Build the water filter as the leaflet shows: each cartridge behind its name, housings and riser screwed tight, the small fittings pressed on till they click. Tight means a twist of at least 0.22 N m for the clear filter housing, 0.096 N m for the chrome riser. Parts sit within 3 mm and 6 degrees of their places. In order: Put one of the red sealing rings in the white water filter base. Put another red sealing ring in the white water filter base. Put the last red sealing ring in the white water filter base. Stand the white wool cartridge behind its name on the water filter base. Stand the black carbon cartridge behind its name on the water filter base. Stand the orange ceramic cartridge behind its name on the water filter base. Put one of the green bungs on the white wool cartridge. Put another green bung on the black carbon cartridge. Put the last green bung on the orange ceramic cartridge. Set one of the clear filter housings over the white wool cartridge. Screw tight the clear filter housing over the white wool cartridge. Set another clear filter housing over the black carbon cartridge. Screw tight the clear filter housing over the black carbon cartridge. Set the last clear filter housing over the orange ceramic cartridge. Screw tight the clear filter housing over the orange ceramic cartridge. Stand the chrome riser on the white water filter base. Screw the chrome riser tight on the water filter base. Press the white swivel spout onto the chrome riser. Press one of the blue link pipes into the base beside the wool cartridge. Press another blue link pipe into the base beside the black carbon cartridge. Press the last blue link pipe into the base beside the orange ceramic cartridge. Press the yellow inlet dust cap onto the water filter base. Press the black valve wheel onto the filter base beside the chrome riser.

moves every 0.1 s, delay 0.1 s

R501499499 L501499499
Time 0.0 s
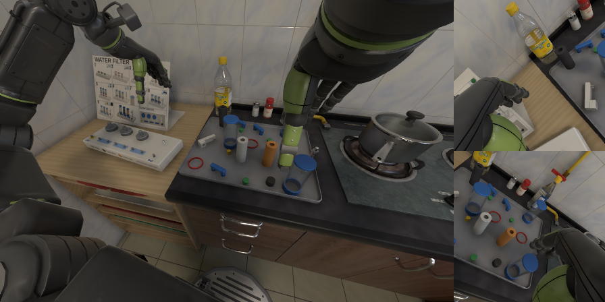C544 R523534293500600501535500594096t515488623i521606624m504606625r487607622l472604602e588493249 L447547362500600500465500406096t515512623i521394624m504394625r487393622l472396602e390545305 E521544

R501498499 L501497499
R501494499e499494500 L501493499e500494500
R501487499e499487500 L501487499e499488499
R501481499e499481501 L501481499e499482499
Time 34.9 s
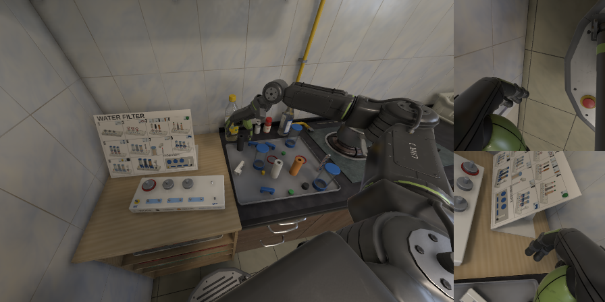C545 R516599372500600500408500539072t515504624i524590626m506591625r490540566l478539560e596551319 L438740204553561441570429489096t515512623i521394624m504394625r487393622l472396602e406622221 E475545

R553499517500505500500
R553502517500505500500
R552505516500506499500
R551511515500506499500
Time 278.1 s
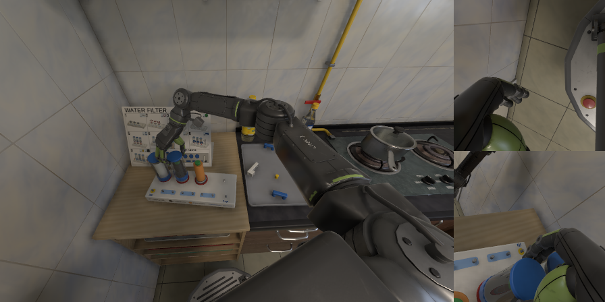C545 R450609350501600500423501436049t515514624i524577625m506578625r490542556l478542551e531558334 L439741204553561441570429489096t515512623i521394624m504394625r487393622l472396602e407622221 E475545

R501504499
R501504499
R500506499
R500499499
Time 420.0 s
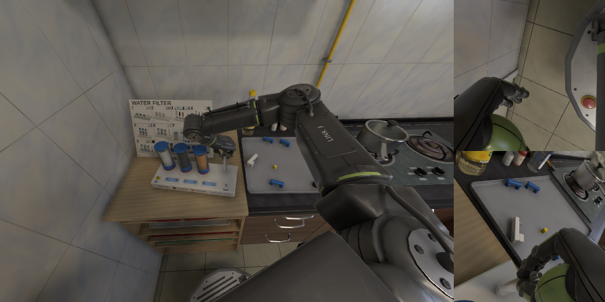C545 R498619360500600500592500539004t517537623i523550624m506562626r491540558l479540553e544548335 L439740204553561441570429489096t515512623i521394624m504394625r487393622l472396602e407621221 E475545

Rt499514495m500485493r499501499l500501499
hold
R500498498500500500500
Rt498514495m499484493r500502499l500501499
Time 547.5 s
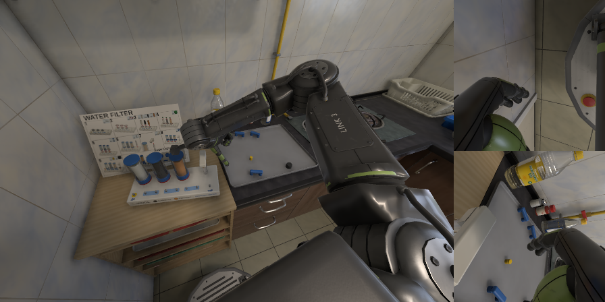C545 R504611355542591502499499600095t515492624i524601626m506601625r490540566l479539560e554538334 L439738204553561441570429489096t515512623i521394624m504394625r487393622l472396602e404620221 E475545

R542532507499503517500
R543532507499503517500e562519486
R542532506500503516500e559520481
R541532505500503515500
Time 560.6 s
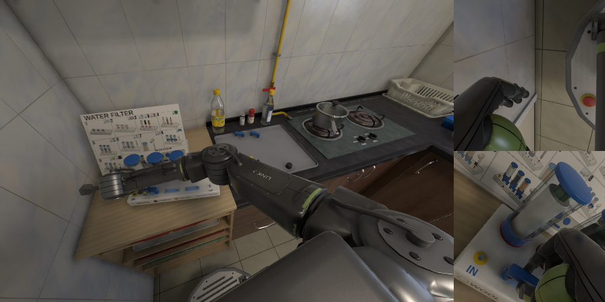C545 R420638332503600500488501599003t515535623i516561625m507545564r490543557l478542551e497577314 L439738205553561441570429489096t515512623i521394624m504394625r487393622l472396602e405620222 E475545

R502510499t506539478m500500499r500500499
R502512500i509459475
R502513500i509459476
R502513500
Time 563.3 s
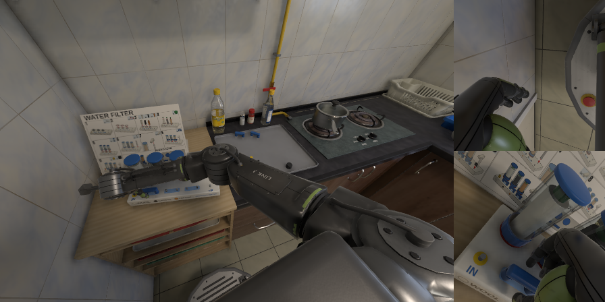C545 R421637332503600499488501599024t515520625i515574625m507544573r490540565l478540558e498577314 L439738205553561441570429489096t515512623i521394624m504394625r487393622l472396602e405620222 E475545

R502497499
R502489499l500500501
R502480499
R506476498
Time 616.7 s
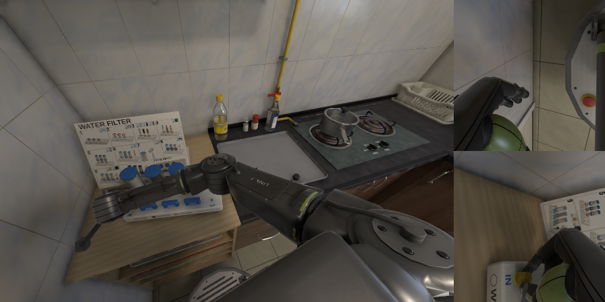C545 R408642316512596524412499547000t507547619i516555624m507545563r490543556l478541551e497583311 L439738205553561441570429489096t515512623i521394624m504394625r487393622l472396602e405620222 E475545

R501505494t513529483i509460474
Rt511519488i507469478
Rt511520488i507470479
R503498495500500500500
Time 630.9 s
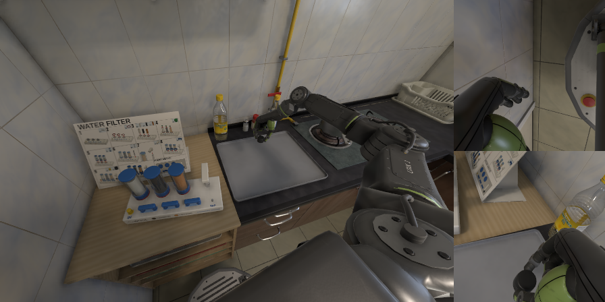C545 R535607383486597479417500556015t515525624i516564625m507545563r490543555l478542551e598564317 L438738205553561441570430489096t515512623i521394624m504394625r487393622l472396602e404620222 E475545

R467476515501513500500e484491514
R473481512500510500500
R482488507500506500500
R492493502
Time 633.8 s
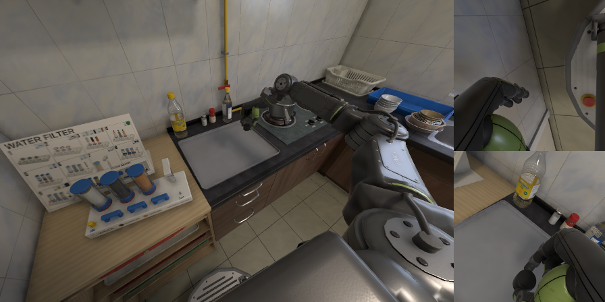C545 R523599389482597481427500568015t516525624i515564625m507545562r490543555l478542551e592561321 L438738204553561441570429489096t515512623i521394624m504394625r487393622l472396602e404620221 E475545

R476509476500505500500
R470511471500508500500t500509498
R465512467500510500500
R462513465500511500500t500511498i502489497
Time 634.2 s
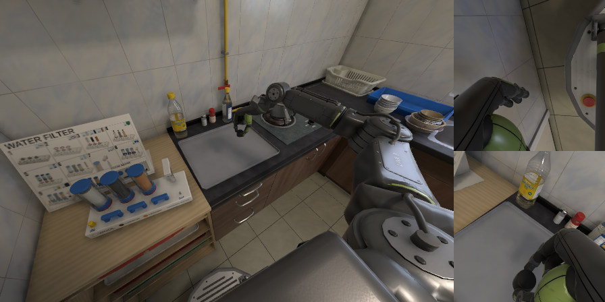C545 R512603379481597483434500575015t516525624i515565626m507545562r490543555l478542551e593562320 L438738205553561441570430489096t515512623i521394624m504394625r487393622l472396602e404620222 E475545

R461514464500513500500t500513497i502487496
R462514465500514500500t501515496i503485495
R463513465500514500500t501517495i503483494e481507511
R462513465500514500500t501519495i503481494e475510513
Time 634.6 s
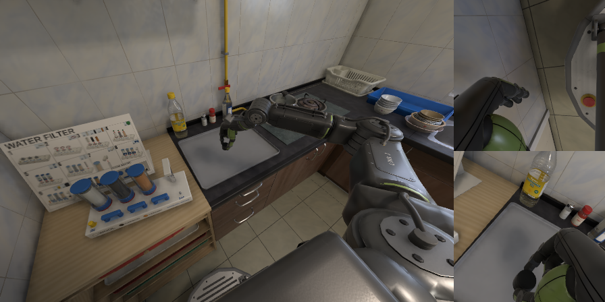C545 R497609367479597487447500585014t516525624i515564625m507545562r490543555l478542551e590565322 L438738205553561441570429489096t515512623i521394624m504394625r487393622l472396602e404620222 E475545

R462513465500514500500t501520494i502481493e467512515
R462514465500514500500
R462514465500514500500i503481493
R462513464501514500500
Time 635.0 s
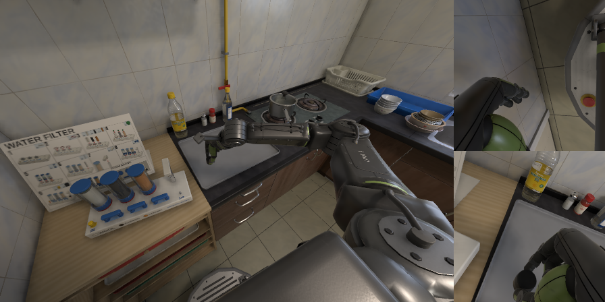C545 R479616351476597492468500595014t516526624i515564625m507545562r490543555l478542551e572572330 L439738205553561441570429489096t515512623i521394624m504394625r487393622l472396602e404620222 E475545

R463513465501513500500
R463514465500512500500t501517496i503484495e444518503
R465514467500511500500t501515496i503486495e445516499
R469511470501509500500t500509498i501491498e450513496
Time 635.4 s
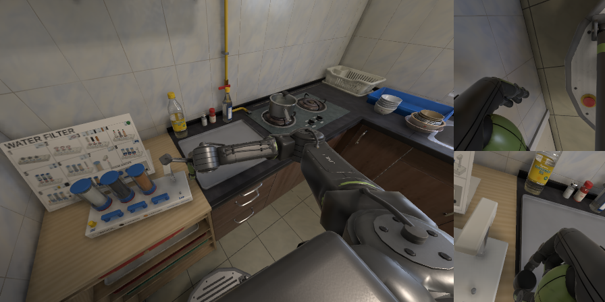C545 R465622338474597496485500599014t516526624i515564625m507545562r490543555l478542551e555578332 L439738205553561441570429489096t515512623i521394624m504394625r487393622l472396602e404620222 E475545

R476509476500506500500
R483506483500504500500
R492503491
hold
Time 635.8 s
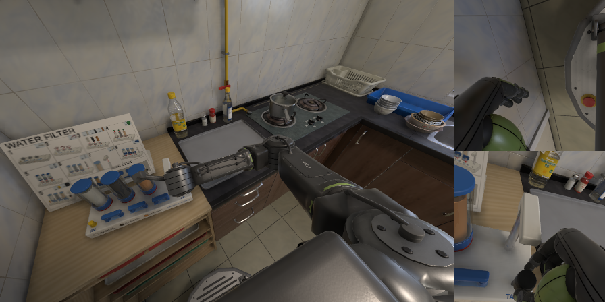C545 R453626328474597499496500600014t515526624i515565626m507545562r490543555l478542551e537584330 L439738205553561441570429489096t515512623i521394624m504394625r487393622l472396602e405620222 E475545

hold
hold
hold
hold
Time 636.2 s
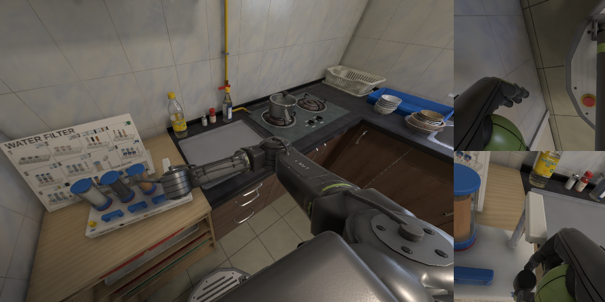C545 R453626328474597499495500600014t515526624i515565626m507545562r490543555l478542551e537584329 L439738205553561441570429489096t515512623i521394624m504394625r487393622l472396602e405620222 E475545

hold
R502499500
hold
R502499500
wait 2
R501500500
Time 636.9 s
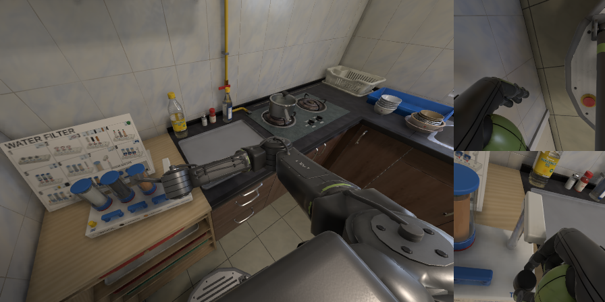C545 R453626328474597499495500600014t515526624i515565626m507545562r490543555l478542551e538584330 L439738205553561441570429489096t515512623i521394624m504394625r487393622l472396602e405620222 E475545

R501502501
R500503503
R500503503
R501503503
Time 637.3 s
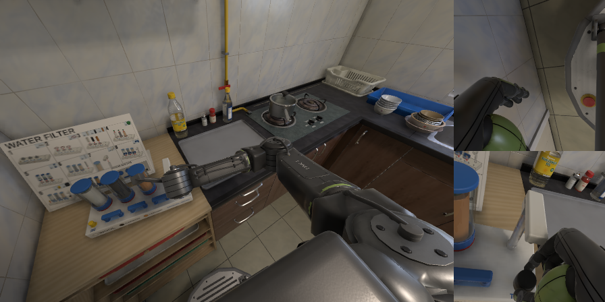C545 R453628329474597499495500600014t515526624i515565626m507545562r490543555l478542551e538584329 L439738205553561441570429489096t515512623i521394624m504394625r487393622l472396602e405620222 E475545

R501503503
R500503503
R500503502
R500503502
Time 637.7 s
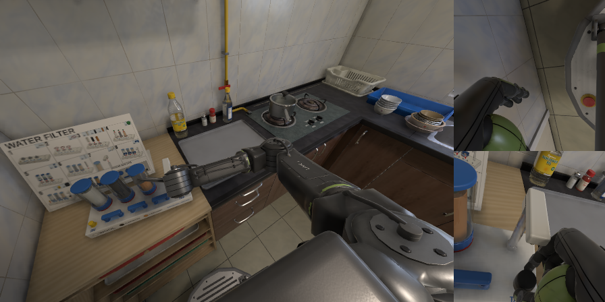C545 R452630330474597499495500600014t515526624i515565626m507545562r490543555l478542551e538585329 L439738205553561441570429489096t515512623i521394624m504394625r487393622l472396602e405620222 E475545

R501504502
R501504502
R501504501
R500504501
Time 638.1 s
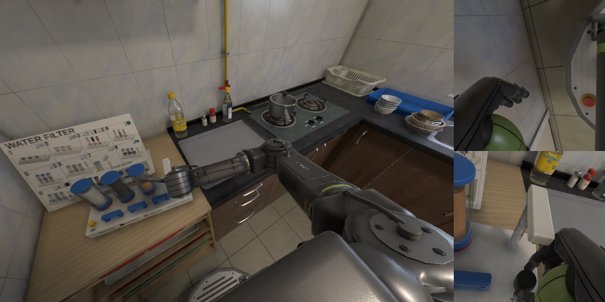C545 R452632331474597499495500600014t515526624i515565626m507545562r490543555l478542551e539586329 L439738205553561441570429489096t515512623i521394624m504394625r487393622l472396602e405620222 E475545

R501504501
R501504500t500508498i502490497
R501504500
R501504500
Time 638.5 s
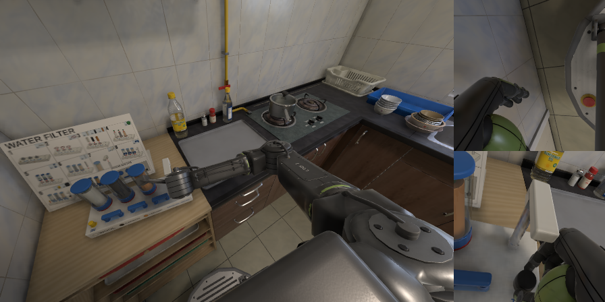C545 R452634332474597499496500600015t515525624i516564625m507545562r490543555l478542551e539587328 L439738205553561441570429489096t515512623i521394624m504394625r487393622l472396602e405620222 E475545

R501504500
R501504499
R501504499
R501505499
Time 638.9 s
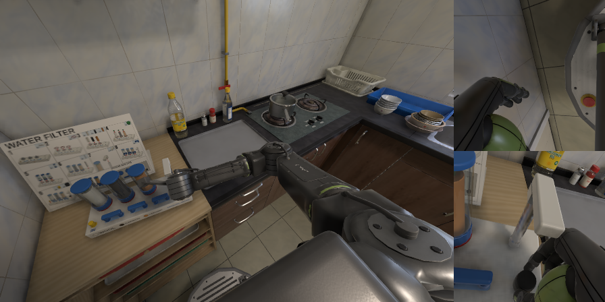C545 R452636332474597499495500600015t515525624i516564625m507545562r490543555l478542551e539588328 L439738205553561441570429489096t515512623i521394624m504394625r487393622l472396602e405620222 E475545

R501505500
R502505500t500511498
R502507500t500514497i501489497
R501504500t501514497i501488497e499499500
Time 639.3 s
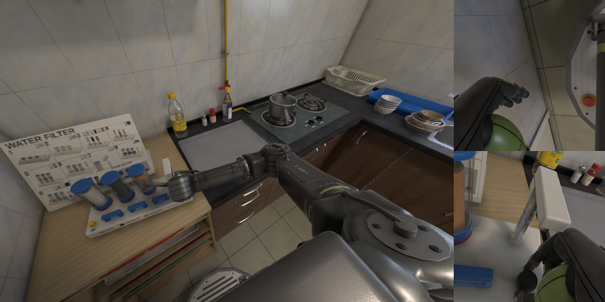C545 R452639332474597499496500600014t514525624i516563625m507545562r490543555l478542551e539589327 L439738205553561441570429489096t515512623i521394624m504394625r487393622l472396602e405620222 E475545

Rt502514497i502487496
hold
Rt501515497
Ri502486495
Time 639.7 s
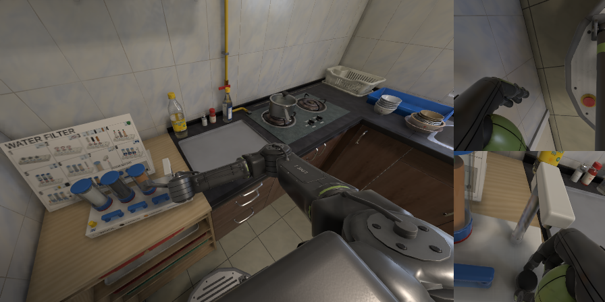C545 R452639332474597499496500600014t515525624i516563625m507545562r490543555l478542551e539589327 L439738205553561441570429489096t515512623i521394624m504394625r487393622l472396602e405620222 E475545

R501500499t503525492i504477491m500500501r500500501l501499501
R501503499t505537485i506466483
R501506499t505539483i505464481
R501508499t506542479i505460476l500501500
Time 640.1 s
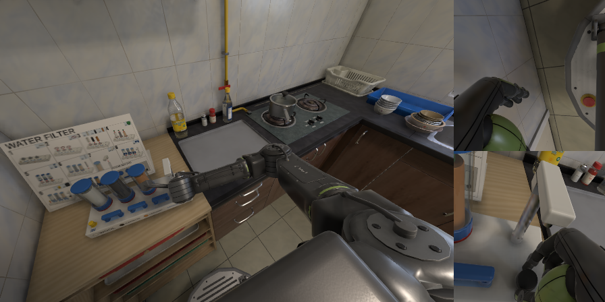C545 R452640332474597499496500600012t514527624i517563625m507545563r490543556l478541552e539589327 L439738205553561441570429489096t515512623i521394624m504394625r487393622l472396602e405620222 E475545

R501509499t507545476i508457473
R502509500m500500499r499500499
R502510501t507543478
R502511501t507541479i509454472
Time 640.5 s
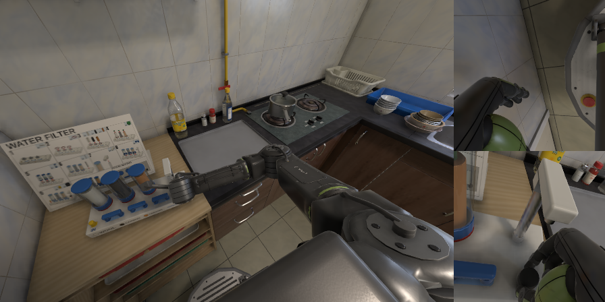C545 R451641332473596499495500600011t515530623i516566625m507545563r490543556l478542551e538590328 L438738205553561441570429489096t515512623i521394624m504394625r487393622l472396602e404620223 E475545

Rt506542478i509455474
hold
R502509501
hold
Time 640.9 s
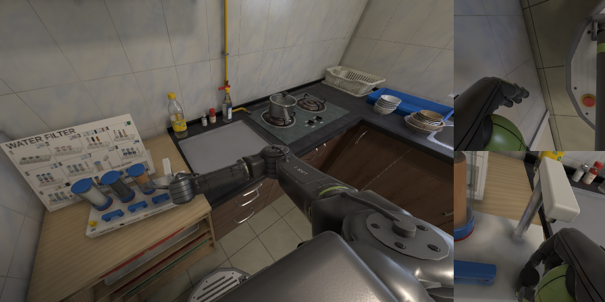C545 R451641332473596499495499600010t515530623i515566624m507545562r489543556l478542551e539590328 L438738205553561441570429489096t515512623i521394624m504394625r487393622l472396602e405620223 E475545

hold
R502510501t506543476i510454473
R502512501
R502514501
R502514501t506544476i510453472
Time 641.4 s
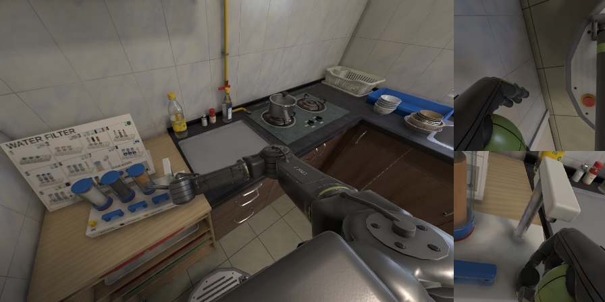C545 R451641332473596499495499600010t516530623i515566624m507545562r489543556l478542551e538591328 L438738205553561441570429489096t515512623i521394624m504394625r487393622l472396602e404620223 E475545

R502514502t506543476
R502515502
hold
hold
R501503502499500499500
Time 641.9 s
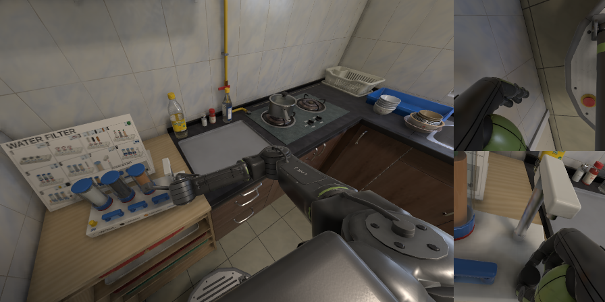C545 R451642333473596500495499600010t516531623i515566624m507545562r489543556l478542551e538591328 L438738206553561441570430489096t515512623i521394624m504394625r487393622l472396602e404620223 E475545

R502504502499501498500
R501503502
R502500502
R502498502
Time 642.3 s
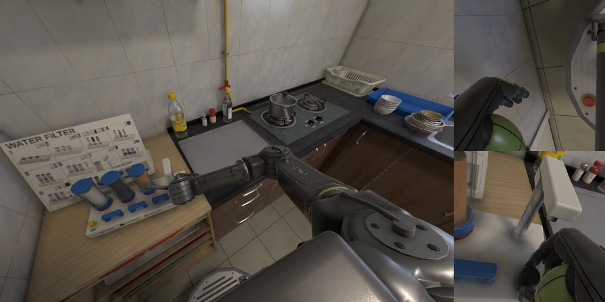C545 R452641332474597499496500600010t516531623i515566624m507545562r489543556l478542551e539591327 L439738205553561441570429489096t515512623i521394624m504394625r487393622l472396602e405620222 E475545

R501497502
hold
hold
R502497502
R502496502
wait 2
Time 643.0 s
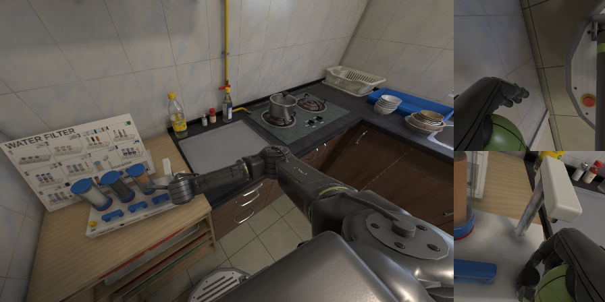C545 R452641331475597499496500600010t515531623i515566624m507545562r489543556l478542551e539590327 L439738205553561441570429489096t515512623i521394624m504394625r487393622l472396602e405620222 E475545

R502499499
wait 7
Rt504532486i506464484
R501497501t501510497i502488497
R501496502t500499500i500501500
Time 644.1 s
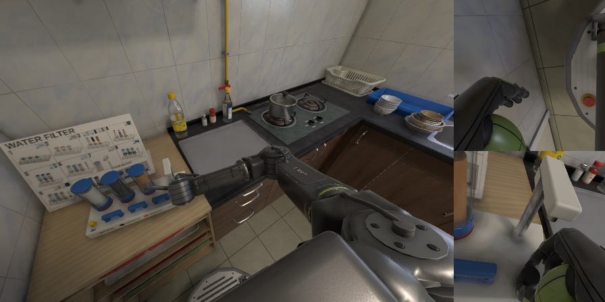C545 R452641331474597499496500600010t516531623i516567624m507545562r489543556l478542551e539591327 L439738205553561441570429489096t515512623i521394624m504394625r487393622l472396602e405620222 E475545

Rt500498500i500504500
Rt500495499i500506500m500500501r500500501
Rt499490500i499510500m500499505r500500503l500499501
R502498500t499489501i499506501m500498507r501497506l501497504
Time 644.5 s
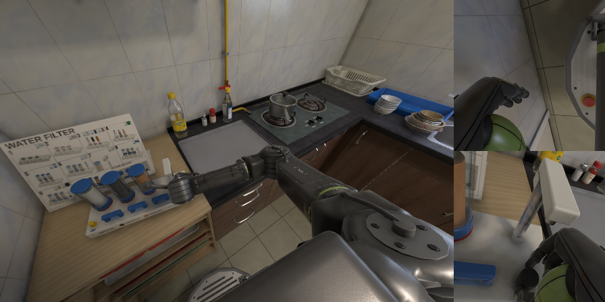C545 R452640332475597499496500600019t516525623i516572625m507545563r489543556l478542551e539590327 L439738205553561441570429489096t515512623i521394624m504394625r487393622l472396602e405620222 E475545

Rt500494501i500501500m500499507r500499504l501498506
Rt500499500i500498500m500500506r500497504
Rt500502500r500498503l500500504
Rm500500503r500499503l500500502
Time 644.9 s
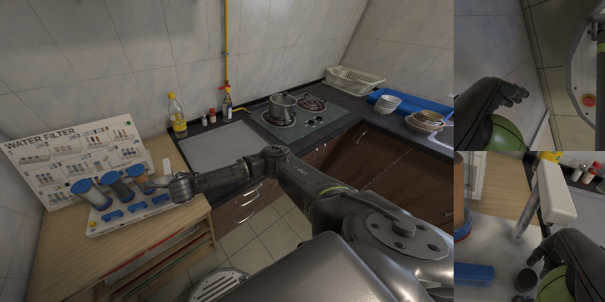C545 R452640332475597499496500600027t515517624i515575625m507543572r490540563l478540557e539590327 L439738205553561441570429489096t515512623i521394624m504394625r487393622l472396602e405620222 E475545

hold
R501497499r500501501l501500501
R501488499r500501502
R502477500500499500500
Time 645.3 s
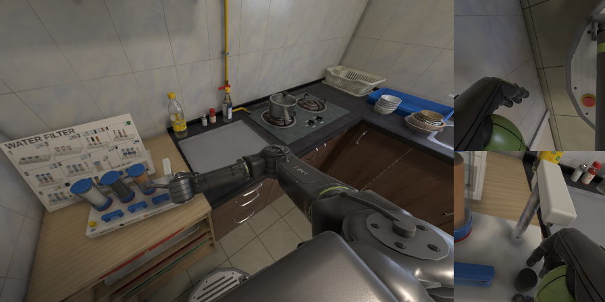C545 R452638332474597499496500600026t515518624i515575625m507543574r490540565l479540560e539590327 L439738205553561441570429489096t515512623i521394624m504394625r487393622l472396602e405620222 E475545

R506469500500497500500r500500501
R512465500500494500500e514481510
R522462501500492500500e526477511
R531461501499490500500e536476509
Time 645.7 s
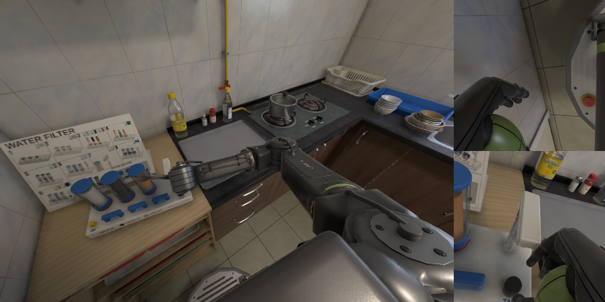C545 R457624332475597497488500599026t515518624i515575625m507543574r490540566l479540560e545582331 L439738205553561441570429489096t515512623i521394624m504394625r487393622l472396602e405620222 E475545

R533464500499489500500e539478506
R529466497499487500500e538478504
R520463491500485500500
R509458485500484500500
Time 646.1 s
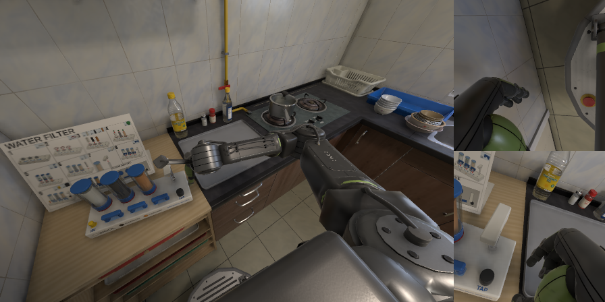C545 R469609330475597493469499595026t515518624i515575625m507543574r490540566l479540560e560572333 L438738205553561441570429489096t515512623i521394624m504394625r487393622l472396602e404620222 E475545

R498456479499485500500
R490457475499487500500
R484461473500489500500e477477506
R483467475500492500500e474479505
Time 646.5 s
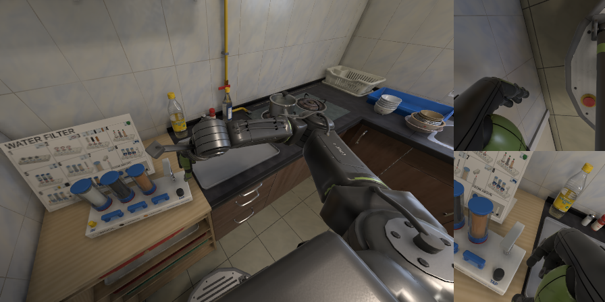C545 R466591320477597488451500587026t515518624i515575625m507543574r490540566l479540560e556563335 L438738205553561441570429489096t515512623i521394624m504394625r487393622l472396602e405620222 E475545

R485474480500495500500e476482503
R490482485500497500500e481487501
R495490492e489493500
R500497497e497500500
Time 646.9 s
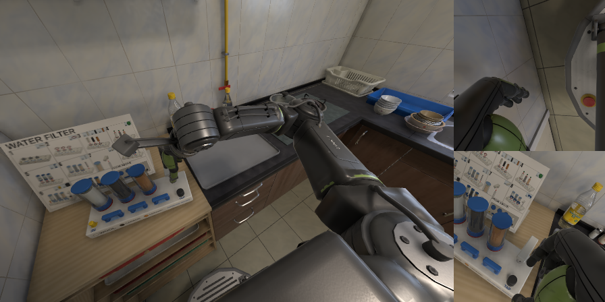C545 R461584314478597487446499584026t515518624i515575625m507543574r490540566l479540560e549558336 L439739205553561441570429489096t515512623i521394624m504394625r487393622l472396602e405620222 E475545

hold
hold
hold
hold
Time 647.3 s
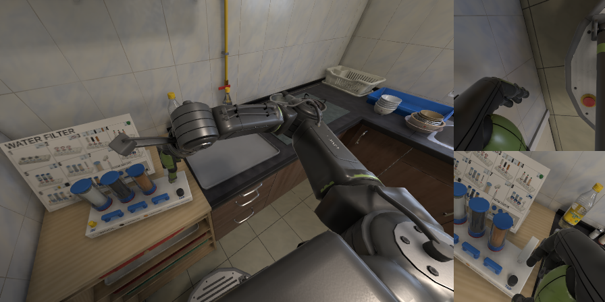C545 R461583314478597487446499584026t515518624i515575625m507543574r490540566l479540560e548558336 L439738205553561441570429489096t515512623i521394624m504394625r487393622l472396602e405620222 E475545

hold
hold
hold
hold
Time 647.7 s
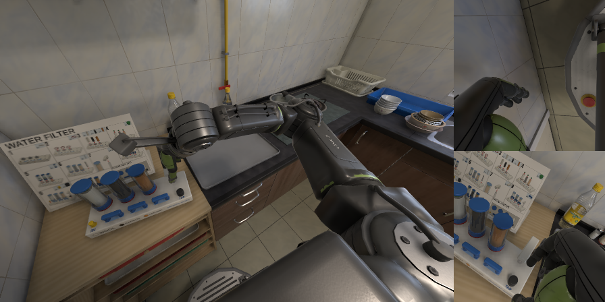C545 R461583314478597487446499584026t515518624i515575625m507543574r490540566l479540560e548558336 L439738205553561441570429489096t515512623i521394624m504394625r487393622l472396602e405620222 E475545

hold
hold
hold
hold
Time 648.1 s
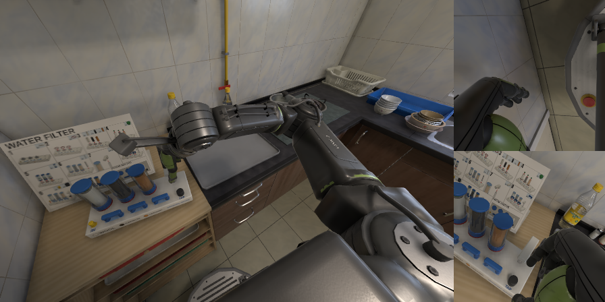C545 R461583314478597487446499584026t515518624i515575625m507543574r490540566l479540560e548558336 L439738205553561441570429489096t515512623i521394624m504394625r487393622l472396602e405620222 E475545

done
